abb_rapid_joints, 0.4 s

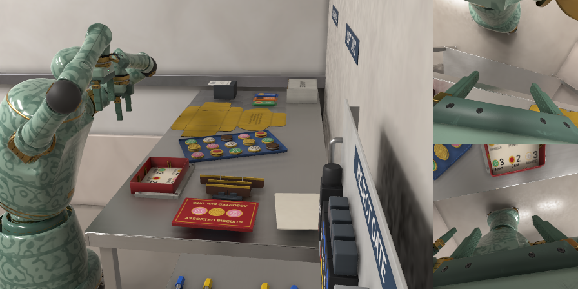R joints 156 31 -73 107 -98 144 -146, 395 -116 247, 0 0 -100, 0 -100 0, 110. L joints 141 44 -68 136 -94 128 -126, 359 166 125, 0 1 -100, 0 100 1, 110. Torso joints 69. Base. Camera 953 -1569 651, -12 93 -35, 99 12 -3
T_ROB_R: MoveAbsJ [156.5,31.0,-73.3,106.9,-98.4,143.5,-145.8], vmax, fine, tool0;
T_ROB_R: g_MoveTo 110.0;
T_ROB_L: MoveAbsJ [140.6,44.5,-67.8,136.4,-93.7,128.3,-125.5], vmax, fine, tool0;
T_ROB_L: g_MoveTo 110.0;
Set_torso [68.6];
Set_base [0.0,0.0,0.0];

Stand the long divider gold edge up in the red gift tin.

T_ROB_L: MoveAbsJ [139.2,43.9,-67.8,137.4,-94.0,126.8,-123.5], vmax, fine, tool0;
